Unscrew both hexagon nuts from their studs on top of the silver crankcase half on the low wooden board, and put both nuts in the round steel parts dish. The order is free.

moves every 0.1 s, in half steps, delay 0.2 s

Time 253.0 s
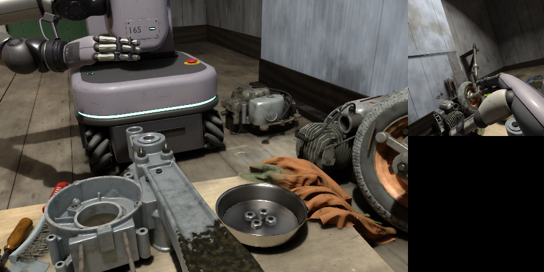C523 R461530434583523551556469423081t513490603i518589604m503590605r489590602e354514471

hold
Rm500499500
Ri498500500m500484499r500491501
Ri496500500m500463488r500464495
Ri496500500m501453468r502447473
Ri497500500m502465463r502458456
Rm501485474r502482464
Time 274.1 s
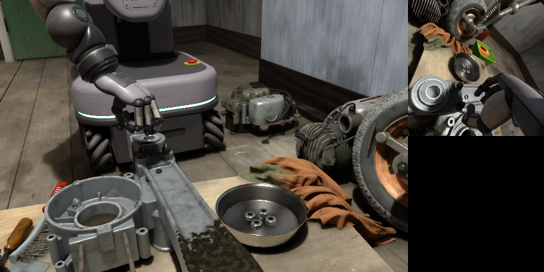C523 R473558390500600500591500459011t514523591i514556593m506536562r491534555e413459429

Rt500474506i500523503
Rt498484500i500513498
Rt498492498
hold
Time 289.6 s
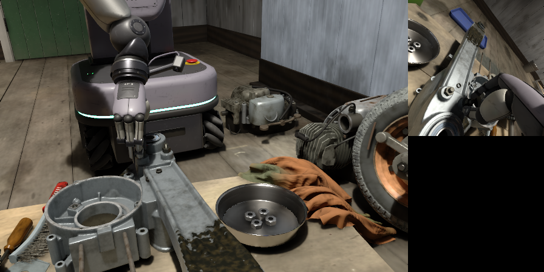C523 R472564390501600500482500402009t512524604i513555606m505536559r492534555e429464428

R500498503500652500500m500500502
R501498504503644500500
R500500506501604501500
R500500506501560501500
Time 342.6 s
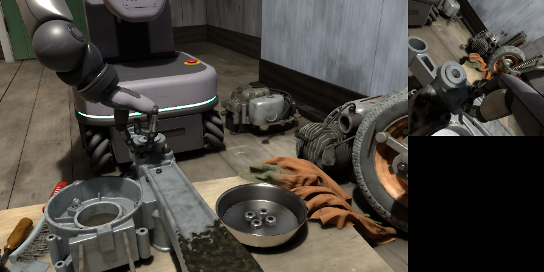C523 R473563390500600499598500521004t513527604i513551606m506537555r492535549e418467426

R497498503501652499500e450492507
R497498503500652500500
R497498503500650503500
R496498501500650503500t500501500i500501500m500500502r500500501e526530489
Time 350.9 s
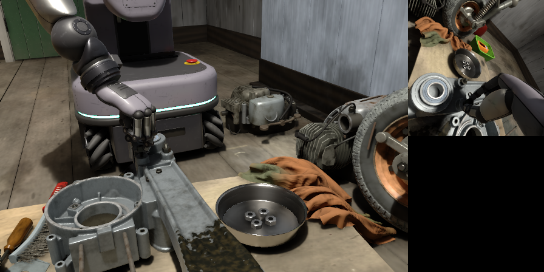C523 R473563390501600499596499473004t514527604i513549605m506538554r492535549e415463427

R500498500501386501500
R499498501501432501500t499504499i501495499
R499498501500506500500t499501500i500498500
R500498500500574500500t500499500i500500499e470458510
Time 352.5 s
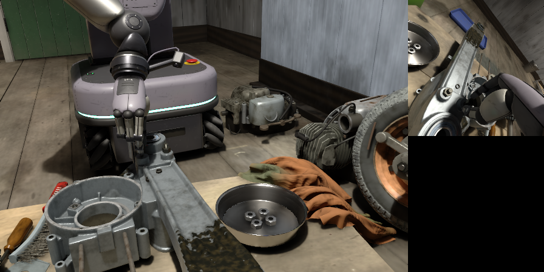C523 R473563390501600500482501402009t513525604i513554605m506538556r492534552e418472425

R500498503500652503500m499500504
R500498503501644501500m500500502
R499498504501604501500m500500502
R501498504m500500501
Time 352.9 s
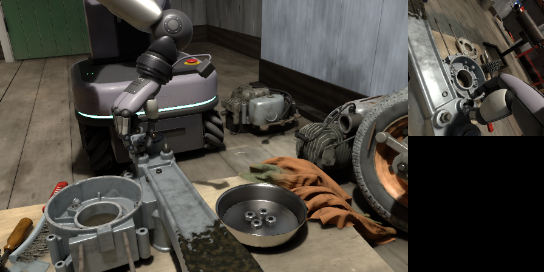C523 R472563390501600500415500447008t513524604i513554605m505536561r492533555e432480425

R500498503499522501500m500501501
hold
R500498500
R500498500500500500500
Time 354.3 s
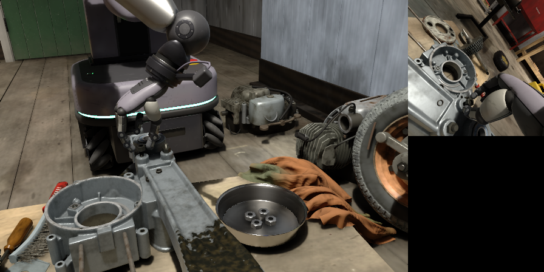C523 R472563390500600500404500471008t513524604i513554605m506537562r492533555e439478427

R500498500500510500500t500504500i500497500
R500498500500516500500
hold
R500498503500498500500t499499500i500497500
R499498501500454500500t500501500i500499500
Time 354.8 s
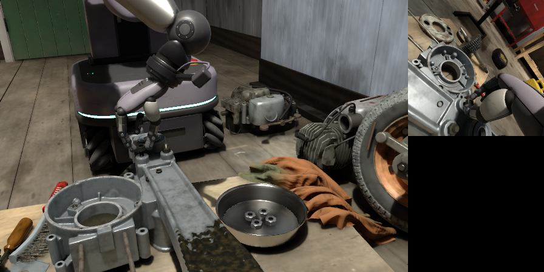C523 R473563390500600500403500477005t513527604i513552605m506537562r492533555e440479427

R497498503500408500500t500506498i500495498m500500498r500501498
R497498503500372500500i501495498m500500497r500500497
R497498503500356500500t500507498
R499496501500352500500m500500497r500500498
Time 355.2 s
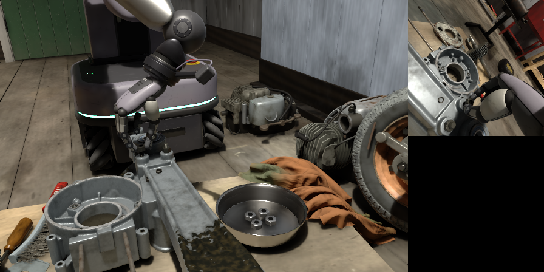C523 R472563390500600500418500443004t513527604i513550604m506537561r492534554e436474427

R499496501500350500500r500500498
R499496501500350500500m500500497r500500498
R497498500500350500500r500500498
R499498499499350501500m500500497r500501498
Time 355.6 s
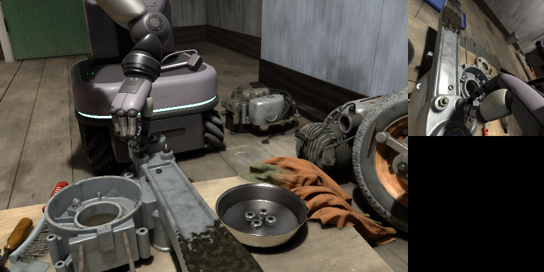C523 R472563390500600500485500401003t513528604i513550604m506537557r492534551e424465427

R499498499499348501500
R499498499499348501500
R499496499500348500500r499501499
R500496497500350500500
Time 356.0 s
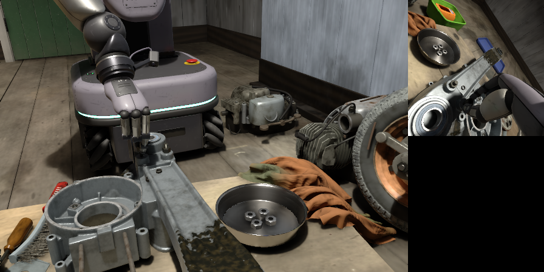C523 R472563390500600500563500422003t513528604i513550604m506537555r492535549e413462428

R500496497500350500500e520532489
R500498497500350500500
R500498497500356500500
R500498500500386500500
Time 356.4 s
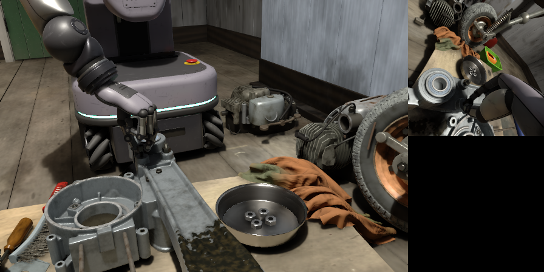C523 R473562390500600500600500494003t513528604i513550604m506537554r491536548e415466427

R500496500500430500500t499504499i500496499
R499498501500506500500t500501500i500498500
R499498501500574500500t500499500i501500500
R499498501500622500500t500498500i500501500
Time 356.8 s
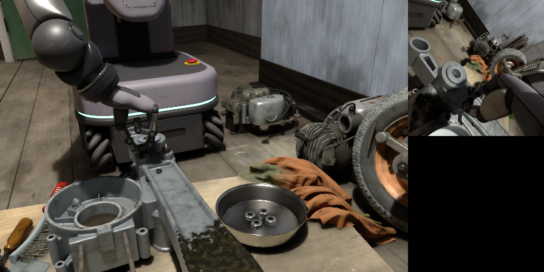C523 R473562390500600500592500540003t513528604i513551605m506537554r491536548e420472425

R499498501500644500500
R499496501500650500500
R497498503500652500500e483470511
R497498503500652500500
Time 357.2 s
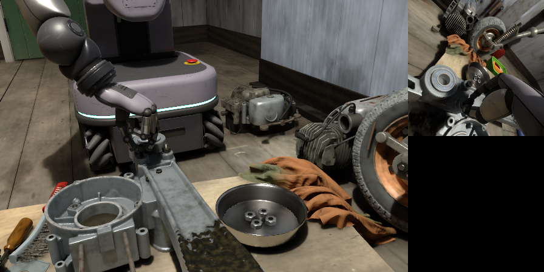C523 R473562390500600500596500471007t513525604i513552605m506537554r491536548e413464427

R497498503499652501500i500499500
R497498503500650503500e544512493
R497498503499650501500
R499500501499650501500
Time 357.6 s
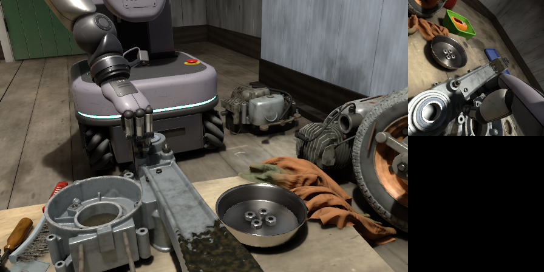C523 R473562390501600500542500409006t513526604i513552605m506537554r491536548e415462428

R499498501499652501500
R499498501500652503500i500499499
R500498503501652501500
R500498503501650501500
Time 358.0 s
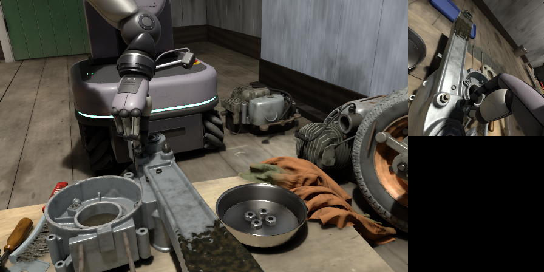C523 R473562390501600500461500408006t513526604i513551605m506537554r491536548e428467427

R500498503500642500500
R500500503501604501500
R501500504501560501500
hold
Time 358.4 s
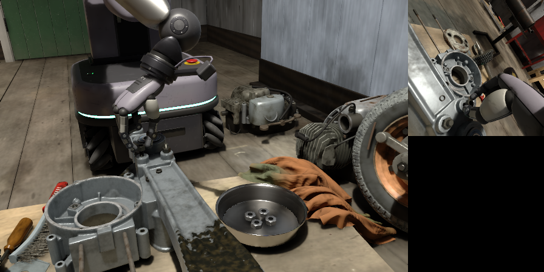C523 R472562390501600500408500461006t513526604i513551604m506537554r491536548e438476427

hold
R499498501
hold
Ri500500501
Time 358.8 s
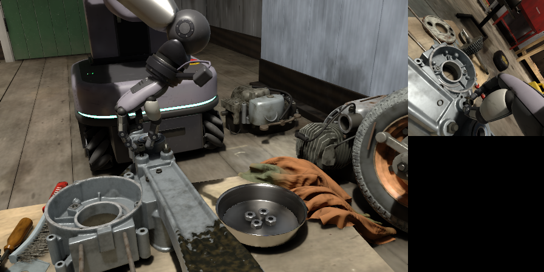C523 R473562390500600500404500471006t513526604i513552604m506537554r491536548e440478427

R500498500
R500498500500508500500t499504500i500498501m499500508r501498507
R500498500500522500500i500496500
R500498500500528500500t499500500i500498500
R500500503499518501500t501503499i501496499m500500501
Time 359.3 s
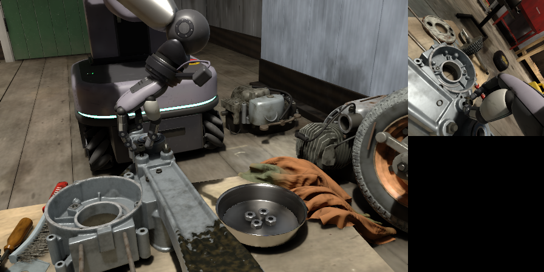C523 R472562390500600500404500473004t513527604i513551606m505536559r492534552e440478427

R500498503497482500500t501506498i501494498m500500497r500500498
R500498503497430500500
R499498501500386500500t501507499i501493498
R499498501500362500500t500507498m500500497r500500498
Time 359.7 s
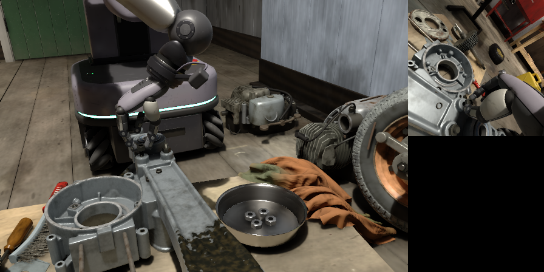C523 R472562390500600500403500477003t513528604i513550605m505537560r492534554e440478427

R499498501501352501500r500500498
R499498501501350501500t500507498m500500497r500500498
R499498501501348501500e408454500
R499498501500348500500m500500498r500501498
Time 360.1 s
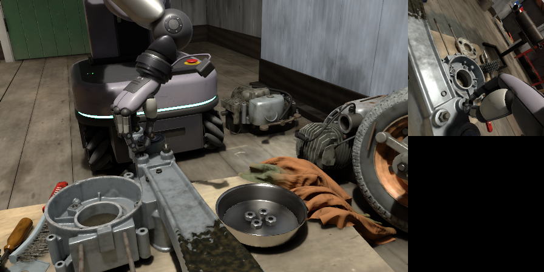C523 R472562390500600499443500418003t513527604i514549605m505537557r492534551e430468427

R499498501500348500500
R500498500500348500500
R499498499500348500500
R499498499500348500500m500500499r499501499
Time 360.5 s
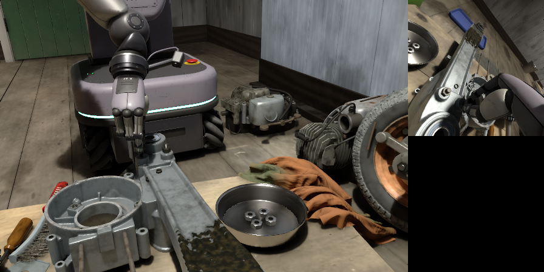C523 R472562390500600500523500403003t514528604i513550605m505537555r492534549e416463428

R499498499500350500500
R500498497500350500500
R500498497500348500500e530538488
R501498499500348500500
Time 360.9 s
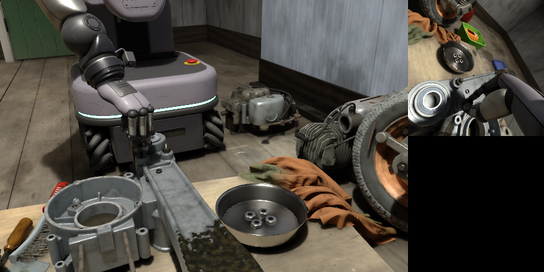C523 R472562390500600500587500452003t514528604i513550605m505537554r491535548e413463428

R500498500500366500500
R501498501500400500500
R500498503500464500500t499503499i500496499
R500498503500538500500t500499500i500499500
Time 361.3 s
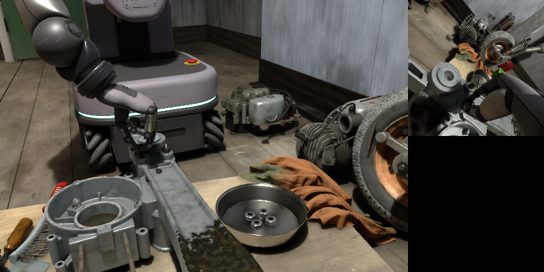C523 R473562390500600500596500529003t514529604i513551606m505537554r491535548e420471425

R499498501500600500500t500498500i500501500
R499498501500634500500t500497500i500502499
R499498501500648500500t501497500i500502499
R499498501500652500500i500502500
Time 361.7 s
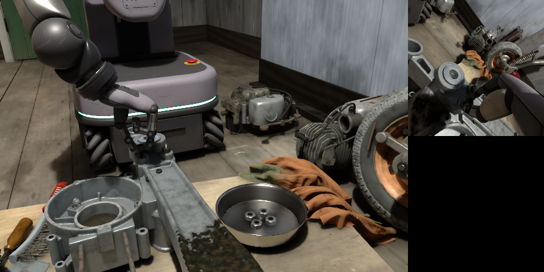C523 R473562390500600500599500512005t514527604i513552606m505537554r491535548e415466427

R497498503500652500500e484484507
R497498503500652500500t499500500m500500502r500499502
R496498501500652500500r500499504
R497498503500650503500m500499506r500499505
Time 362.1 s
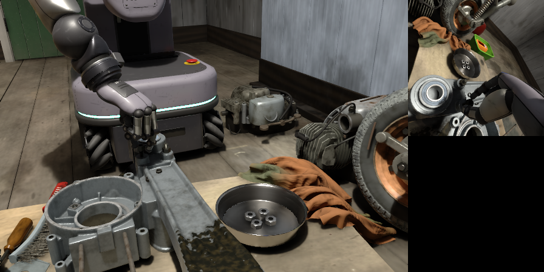C523 R473562390501600500576499434009t514524604i513554606m505537554r491535548e412462428

R497498503499650501500t499500500r501499504
R499498501499650501500m500501503r501500503
R499498501499652501500m500500502e588542495
R500498500500652503500m500500502r500500501
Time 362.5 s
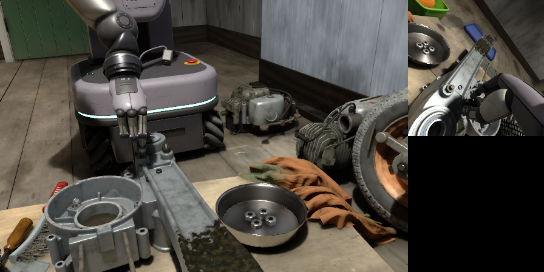C523 R473562390501600501503500400008t513524604i513555606m505536560r492534554e422464427

R500500503500652503500m500500502
R500500503501650501500
R500500506501626501500
R500498506500582500500
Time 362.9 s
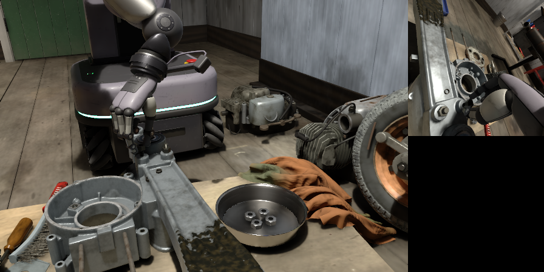C523 R472562390501600499427500431009t513524604i513555606m505536562r492534555e435473427

hold
hold
R500498500500502500500
hold
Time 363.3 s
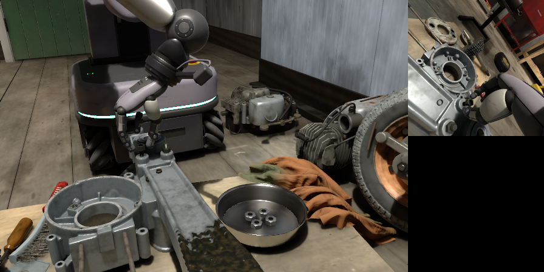C523 R472562390500600500404500471009t513524604i513555606m505537562r492534555e439478427

hold
R500500500500508500500t500504500i500495500
R500500500500516500500i500494500
Rt500504500
R500498503500498500500t500501500i500497499
